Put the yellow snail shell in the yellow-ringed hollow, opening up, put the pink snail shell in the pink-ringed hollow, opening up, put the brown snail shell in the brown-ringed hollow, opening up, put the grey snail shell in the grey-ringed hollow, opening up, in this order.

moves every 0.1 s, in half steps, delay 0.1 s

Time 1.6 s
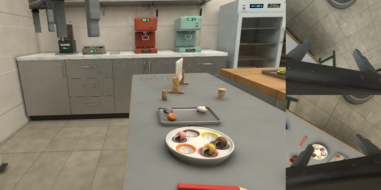C516 R467501362500600500427500568110e453414304 L408495458500600500427500569110e348394465

hold
R500502500 L500502500
R500512500e500512500 L500512500e500512500
R500524500e500524500 L498524501e500524500
R500536500e500536500 L498536501e498536501
R500544500e502542499 L500544500e501542502
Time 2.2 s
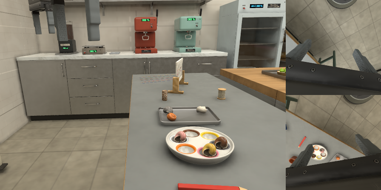C516 R467503362500600500427500568110e453416304 L408498458500600500427500569110e348397465

R498554501e504548500 L500554500e505548502
R498550501e503548501 L500550500e503546501
R500542500e500544500 L500544500e500544500
R500540500e500544500 L500542500e498544501
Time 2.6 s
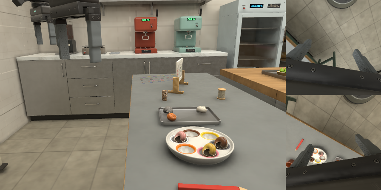C516 R467512362500600500427500568110e454426304 L408507458500600500427500569110e349406465

R498542501e500544500 L498542501e500544500
R498546501e500544500 L500544500e500544500
R500546500e500544500 L500546500e500544500
R500542500e500542500 L500542500e500542500
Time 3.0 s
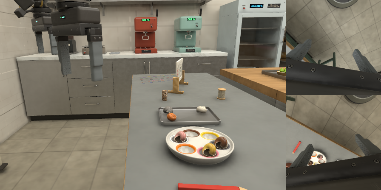C516 R467522362500600500427500568110e454435304 L408517458500600500427500568110e348415465

R500542500e500542500 L498542501e500542500
R500540500e500542500 L500538500e497540499
R500540500e500542500 L500540500e499542498
R500540500e497542499 L500540500e500542500
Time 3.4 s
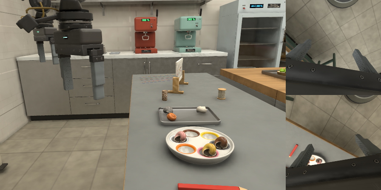C516 R467531362500600500427500568110e454444304 L408525458500600500427500569110e348424465

R500542500e500542500 L498544501e500544500
R498544501e500544500 L498546501e500544500
R498542501e500544500 L500544500e500544500
R500542500e500542500 L500540500e500542500
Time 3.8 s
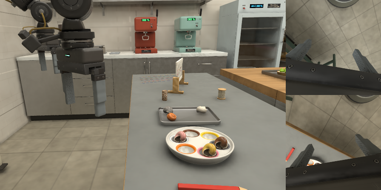C516 R467540362500600500427500569110e454453304 L408534458500600500427500569110e348433465

R500536500e497540499 L500536500e497540499
R500528500e495534498 L500528500e494534496
R500514500e495520498 L500514500e495522498
L498504501
